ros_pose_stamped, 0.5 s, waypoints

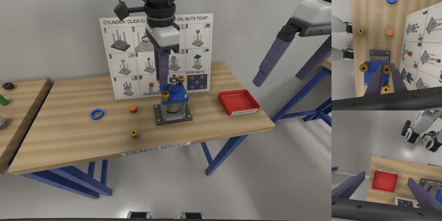R 455 -313 197, 0 0 -100, -21 98 0, 128. L 511 17 144, 0 0 -100, 93 37 0, 24. Base. Head 0 50. Camera 146 1 424, 64 1 -77, 1 -100 0
right_pose: {position: {x: 0.4549, y: -0.3126, z: 0.1967}, orientation: {x: 0.105, y: -0.994, z: -0.001, w: 0.002}}
right_gripper: {position: 0.1280}
left_pose: {position: {x: 0.5114, y: 0.0168, z: 0.1441}, orientation: {x: -0.563, y: -0.827, z: 0.000, w: 0.001}}
left_gripper: {position: 0.0239}
base: {forward: 0.0000, left: 0.0000, turn_left: 0.000}
head: {pan: 0.009, tilt: 0.878}

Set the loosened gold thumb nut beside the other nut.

right_pose: {position: {x: 0.4550, y: -0.3126, z: 0.1966}, orientation: {x: 0.105, y: -0.994, z: -0.001, w: 0.002}}
left_pose: {position: {x: 0.5113, y: 0.0168, z: 0.1439}, orientation: {x: -0.543, y: -0.840, z: -0.001, w: 0.002}}
left_gripper: {position: 0.0389}
base: {forward: -0.0001, left: 0.0000, turn_left: 0.000}
